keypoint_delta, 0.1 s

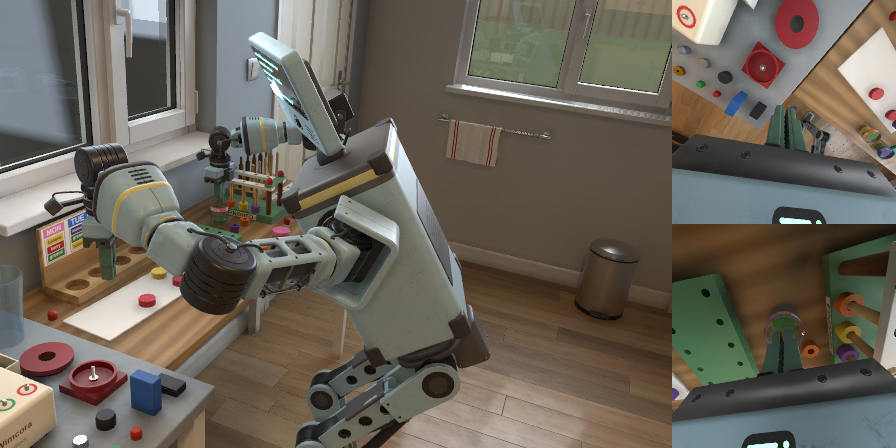R -324 745 1884, 0 100 0, 35 0 94, 3. L -377 558 1006, 0 100 -1, -5 1 100, 3. Base. Camera 832, 3 39 92, 100 -9 0

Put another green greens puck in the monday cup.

R500506500498500496502500504 L500500500500500504500500495 B500500500
